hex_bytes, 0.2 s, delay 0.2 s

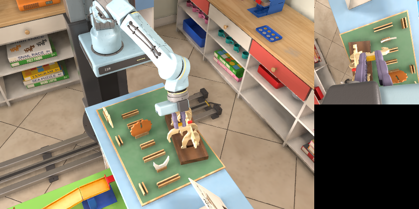R 83 790 650, 16 89 -42, -94 0 -35, 16. Camera 1021, 0 73 68, 100 0 0

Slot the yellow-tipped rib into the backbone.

6866BD7547AE800865FFF
